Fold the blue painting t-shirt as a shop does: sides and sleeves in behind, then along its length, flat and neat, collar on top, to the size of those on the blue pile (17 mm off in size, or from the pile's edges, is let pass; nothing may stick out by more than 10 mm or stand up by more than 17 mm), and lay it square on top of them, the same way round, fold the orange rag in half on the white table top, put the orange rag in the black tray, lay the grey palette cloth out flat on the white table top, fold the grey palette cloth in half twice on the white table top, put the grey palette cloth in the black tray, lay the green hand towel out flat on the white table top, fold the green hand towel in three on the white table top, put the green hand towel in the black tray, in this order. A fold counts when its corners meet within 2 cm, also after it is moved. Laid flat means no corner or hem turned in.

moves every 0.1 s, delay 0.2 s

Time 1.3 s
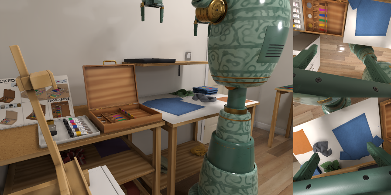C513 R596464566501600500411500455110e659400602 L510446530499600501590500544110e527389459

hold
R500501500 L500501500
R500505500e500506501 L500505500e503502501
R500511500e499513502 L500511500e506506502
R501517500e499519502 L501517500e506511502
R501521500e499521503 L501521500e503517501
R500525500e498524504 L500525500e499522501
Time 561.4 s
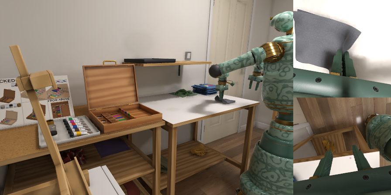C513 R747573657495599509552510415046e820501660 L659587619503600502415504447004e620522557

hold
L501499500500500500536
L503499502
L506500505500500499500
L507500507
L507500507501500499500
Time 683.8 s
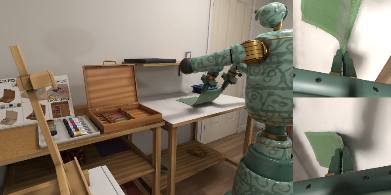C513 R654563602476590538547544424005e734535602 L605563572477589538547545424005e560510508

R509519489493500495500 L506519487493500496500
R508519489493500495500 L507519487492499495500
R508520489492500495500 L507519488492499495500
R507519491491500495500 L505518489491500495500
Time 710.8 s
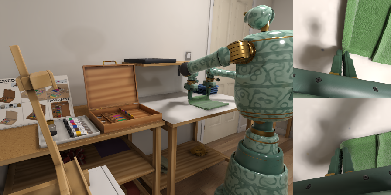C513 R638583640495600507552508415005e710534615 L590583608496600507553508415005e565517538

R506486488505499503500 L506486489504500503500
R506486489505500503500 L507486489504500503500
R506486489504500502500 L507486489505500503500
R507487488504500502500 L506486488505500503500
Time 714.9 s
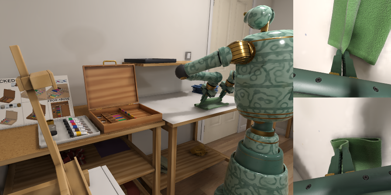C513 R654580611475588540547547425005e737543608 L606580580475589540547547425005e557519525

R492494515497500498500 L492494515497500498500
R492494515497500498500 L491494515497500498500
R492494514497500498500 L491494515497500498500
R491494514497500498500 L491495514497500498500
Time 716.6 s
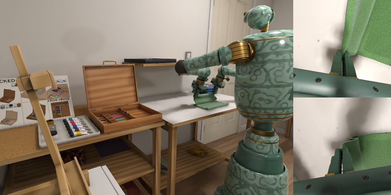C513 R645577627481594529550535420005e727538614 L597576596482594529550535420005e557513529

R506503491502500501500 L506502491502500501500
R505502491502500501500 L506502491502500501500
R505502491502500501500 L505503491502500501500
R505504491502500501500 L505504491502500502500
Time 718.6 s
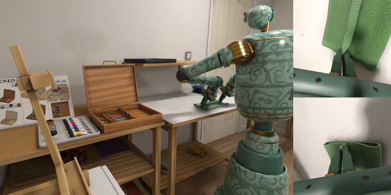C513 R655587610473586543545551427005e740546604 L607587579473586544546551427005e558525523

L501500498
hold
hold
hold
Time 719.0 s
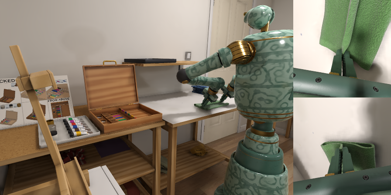C513 R656588608472585545545553428005e741547603 L608588577472585545545553428005e559526523

R501500498 L501500498
R502500497 L502500496
R503500496501500501500 L502499495501500501500
R503499496 L502499496
R502499495 L502499496
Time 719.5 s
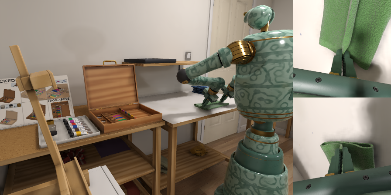C513 R656588608472585545545553428005e741547603 L608588576472585545545553428005e559526523

R502499495 L502500496
R502500495501500500500 L502500495
R503500496 L503499495501500500500
R502499496 L503499496
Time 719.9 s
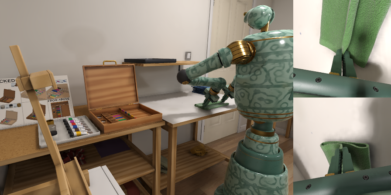C513 R657588606471584545544554428005e742547602 L609588575472584546545554428005e559527522

R502499496 L502500496
hold
hold
hold
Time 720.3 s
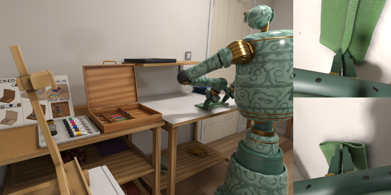C513 R658588604472584546544554429005e743548601 L610587573472584546545554429005e560528522

L501499500
R501499499 L501499499501500501500
R501499498501500501500 L501499498
R501499498 L501499497501500501500
R501499497501500501500 L501498497501500501500
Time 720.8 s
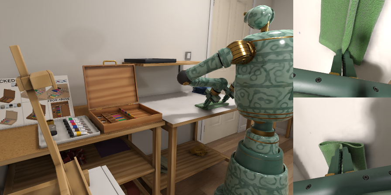C513 R659588604472584546544554429005e743548601 L610587573471584547544555429005e560529522

R501498498
R501499499501500500500 L501499499
hold
hold
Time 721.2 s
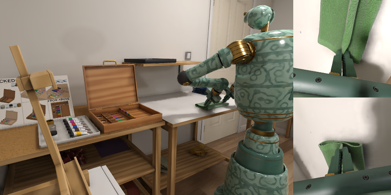C513 R659587603470583547544556429005e744548600 L611587572470583547544556430005e560529522

hold
R503495495500500500540 L503496495500500500540
R505491491500500500540 L506492491500500500540
R506490489500500500540 L507490489500500500535
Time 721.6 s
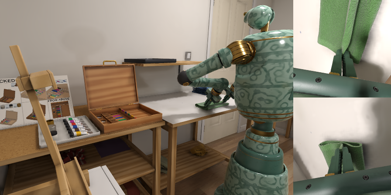C513 R659587603471583548544556430005e744548600 L611587571470583547544556430007e560529522

R506491490500500500513 L506490490
R504494494 L504494494
hold
hold
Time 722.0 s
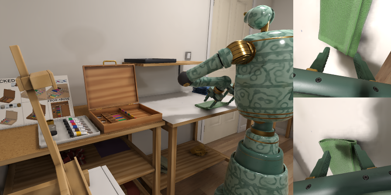C513 R662583599470583547544556429056e745550599 L614583567471583547544556429056e561530521

hold
R500502499496500497500 L501502500496500497500
R499505499492500495500 L502505501492500495500
R499507499490500494500 L502506501490500494500e496490505
R499507499489500494500 L502506501489500493500
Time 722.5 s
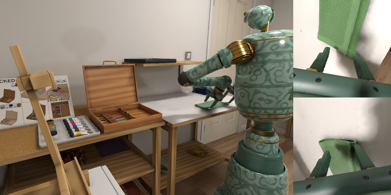C513 R662583599472584546545553428056e744550598 L614583567472585545545553428056e561530522

R499506499489500493500 L502506501489500493500
R499505499489500493500 L502506500489500493500
R499505499490500494500 L502505500490500494500
R500504499491500495500 L501504500491500495500
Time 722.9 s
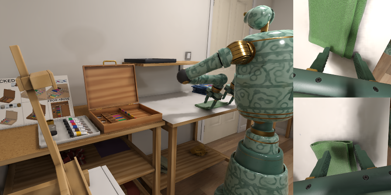C513 R661586598480593532549537421056e740550600 L615586568480593532549537421056e559527523

R500503499491500495500 L501503500492500495500
R499503498491500495500 L501503499492500495500
R499503499492500495500 L501503499491500494500
R500503499492500495500 L501503500492500495500
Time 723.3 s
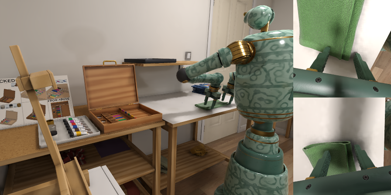C513 R661588598489598518552521417056e737549603 L616588568488598518551522417056e559525524

R500504499 L501503500495500497500
R500504499498500499500 L500503500
R500504499 L500504499
R500504500 L500504499
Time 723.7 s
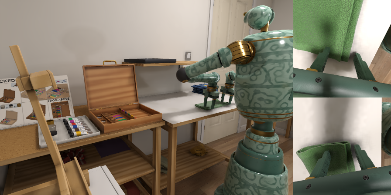C513 R661590598495600508553509416056e734548604 L616590568495600508552509415056e559524524

hold
L500501500
hold
hold
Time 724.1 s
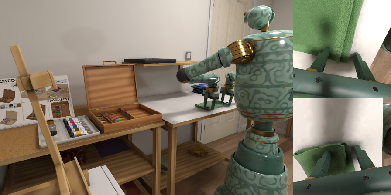C513 R661592598495600507553509416056e734548604 L616591568495600507552509415056e559525524

R501500499 L501499498
L502499497
R501500498 L502500497
R501500498 L502500497
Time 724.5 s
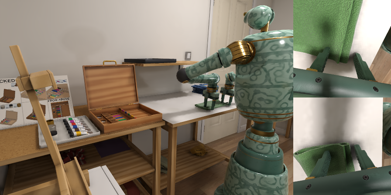C513 R661592597495600507553509416056e734548604 L616591567495600508552509415056e559525524

R501500498 L502500496
R501500498 L502500496
R501500498 L502500496
R501500498 L502500497
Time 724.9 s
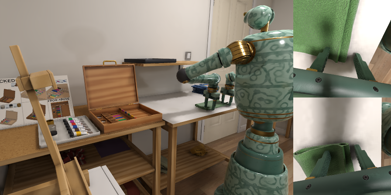C513 R661592597495600507553509416056e735548604 L617591566495600508552509415056e559526524

R501500498 L502500498
hold
hold
hold
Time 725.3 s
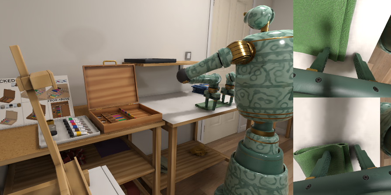C513 R661592596495600507553509416056e735548603 L617591565495600508552509415056e559526524

hold
R500502499 L500501499
R501502499 L501502498
R502501498 L502501497
R502500497 L502500496
R502500496 L502500496
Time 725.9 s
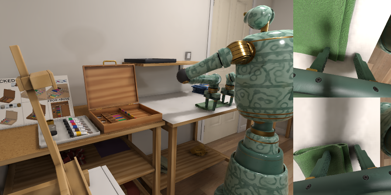C513 R662592596495600508553509416056e735549603 L618592565495600508552509415057e559526524

R502500497 L502500497
R502501497 L502500497
hold
hold
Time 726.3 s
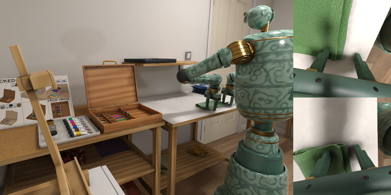C513 R662592595495600508553509416056e736549603 L618592564495600508552509415056e559526523

hold
R500497499 L501497499
R500493499 L501494499
R501489500 L500489499
R500485500 L499485500
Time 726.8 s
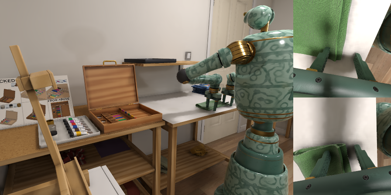C513 R662592595495600508553509416056e736549603 L619591563495600508552509415056e559526524

R499480502 L499480502
R498480503 L498479504
R498486503 L498486503
hold
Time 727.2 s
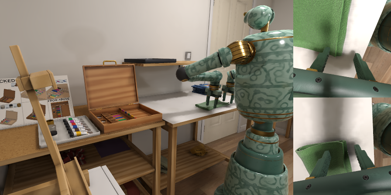C513 R662586595495600507553509416056e734545607 L618585563495600508552509415056e558522525

hold
hold
hold
hold
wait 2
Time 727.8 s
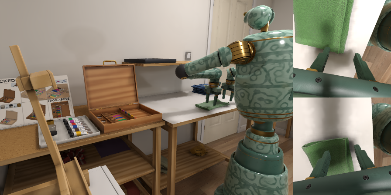C513 R662582596495600507553509416056e733543609 L618582564495600508552509415056e557520526

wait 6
R504504496 L501504497
R507508491 L501507495
R508509489 L501509493
R508509490e508508490 L501509493
R508510490 L501509493
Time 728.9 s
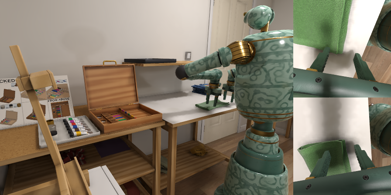C513 R664585594495600507553509416056e735544608 L618584563495600508552509415056e557521525

R507509490 L501508494
R505508493 L501508496
R503506498 L501507498
R501506499 L501506499
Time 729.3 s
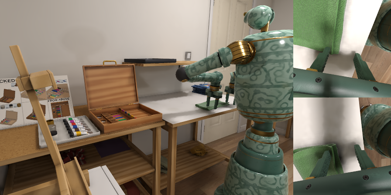C513 R667589589495600507553509416056e738547604 L618588560495600508552509415056e558524523

R500506499 L501505499
R500506499 L500506499
R501505499 L500506499
R501503499 L501503498
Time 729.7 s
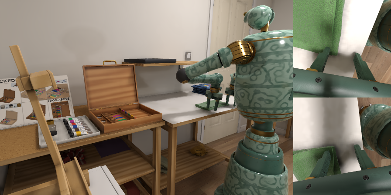C513 R667591589495600507553509416056e739548602 L619590560495600508552509415056e558525522

L502501497
L502500497
R501501499 L502500496
L502500496
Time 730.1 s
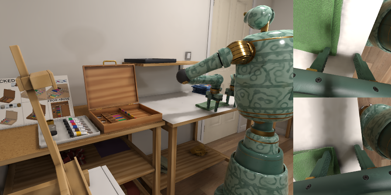C513 R667592589495600507553509416056e740549601 L619592559495600508552509415056e558526522

R501500498 L502500496
hold
hold
hold
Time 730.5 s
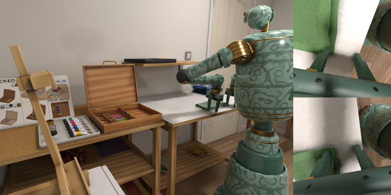C513 R667592589495600508553509416056e740549601 L620592558495600508552509415056e558527522

R500498500 L501497500
R500494500 L501493500
R499489501 L499489501
R498485503 L497485504
R495482508 L495483508
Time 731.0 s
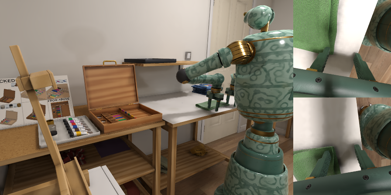C513 R667591589495600507553509416056e739549602 L620590558495600508552509415056e558526522

R493482512 L493482512
R491486514 L491486515
R491491514e492496505 L491491515
R494495509 L494496509
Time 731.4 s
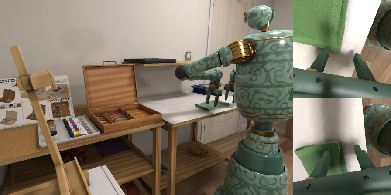C513 R665584593495600507553509416056e736545607 L617583562495600508552509415056e557521524

R498498503 L498498503
hold
hold
hold
hold
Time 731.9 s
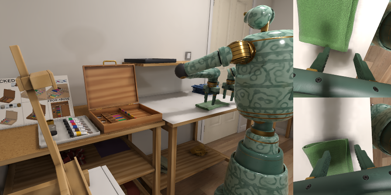C513 R663582596495600507553509416056e734543608 L615581565495600508552509415056e556518525

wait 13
R499506500503500501491 L501506501502500501491
R497513501505500503500 L502512503505500503500
R497515501506500504500 L503515504506500504500
R498514501506500503500 L503514503505500503500
R499511501 L501512502504500502500
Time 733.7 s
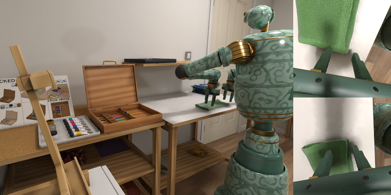C513 R662585596493599511553513416047e735546606 L616584566493599511552513416047e557521525

R499508500501500501500 L500509500
R500507500 L500506500
R500507500 L500506500
R500507500 L500507499
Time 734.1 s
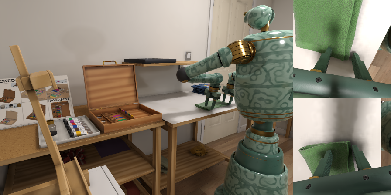C513 R661590596490598516552518417047e736549602 L616589567490598516552519417047e559525524

R500506499 L500506499
L500503500
hold
hold
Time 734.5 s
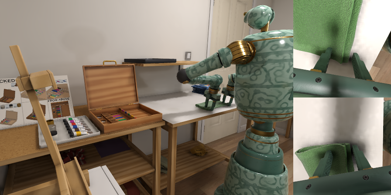C513 R661593596490598516552519417047e737550601 L616592567490598516552519417047e559526523

hold
R500502501501500501497 L500501500501500501497
R499502502503500502500 L499501501502500502500
R498502503504500502497 L499500502503500502497
R498502504504500502500 L498501503503500501500
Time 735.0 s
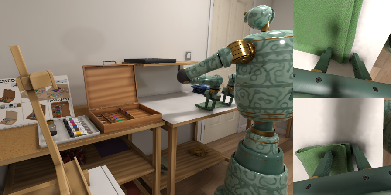C513 R661593596490598516552519417045e738550601 L616592567490598517552520417045e560527523

R498502504503501502497 L498501503503500501497
R497503505503501502500 L498501503503500502500
R497503504503500502497 L498501503502500502497
L498501503502500501500
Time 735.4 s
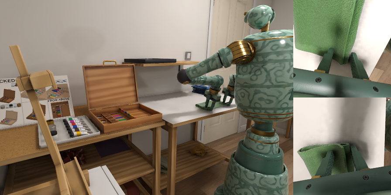C513 R661592597487597520552524418040e738550600 L616592568488597521551524418039e560527523

R498503503502501501497 L498501503501500501497
hold
R498503502502501501497 L499501501500500500497
hold
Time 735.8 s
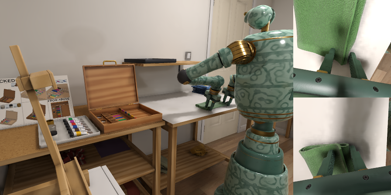C513 R661592598486597522551526418036e739550600 L615592568486596523551527418034e560527523

R498502501501500501497
hold
hold
R498502502501501501497 L499500502501500501497
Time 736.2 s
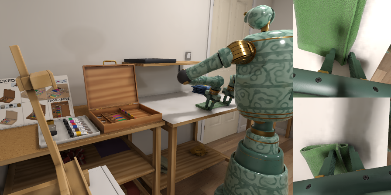C513 R661592598486596523551527419031e739551600 L615592568486596523551527418031e560527523

R497502503502501501500 L498500503502500501500
R497501503504500502497 L498500503504500502497
R497501504506500504500 L498500503505500503500
R498501504507500505497 L498500502506500504497
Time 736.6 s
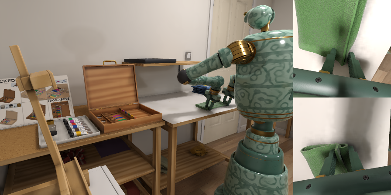C513 R661593598485596524551528419029e739551600 L615592569485596525550529419028e560528523

R497502505507500504500 L498501503506500504500
R497502503506501504497 L499500502506500503497
R497503504505501503500 L499501503505500503500
R498502502503500502497 L499501501502500502497
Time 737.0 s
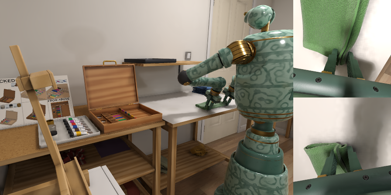C513 R660592599480593532550538422024e741551598 L614592570480592532549538421023e561529523

hold
R498502502500500501497 L499501501500499500497
hold
hold
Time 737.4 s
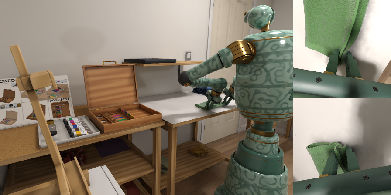C513 R660592599478591536548542423020e742551598 L614592570477590536547543423018e561530522

R499502502501501500500
R499502501501501500494 L499500501500500500494
R500502500 L500501500
R500502499500500500494 L501501499500500500496
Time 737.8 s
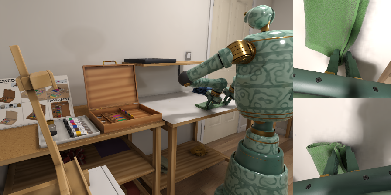C513 R660592599478591536548542423015e742551598 L614592570477590536548543423012e561530523

hold
R500502499
hold
R500502499500500500495 L500502499500501499497
hold
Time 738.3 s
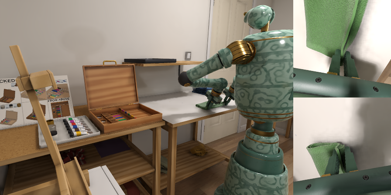C513 R660592599478590537548543423014e742552597 L614592570477590536548543424010e561531523

R500502499499500500500 L501501499500500500497
L501501499499500500504
hold
hold
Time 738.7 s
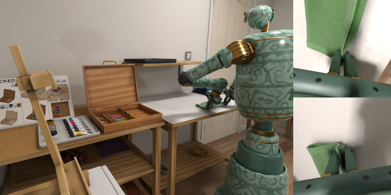C513 R660592599477590537548543423014e742552597 L614592570477590537548543424009e561531522

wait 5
R500499500 L499499501
R500497501499500499500 L498497502499500499500
R499495502 L498496503
R499493502499500499500 L498496503499500499504
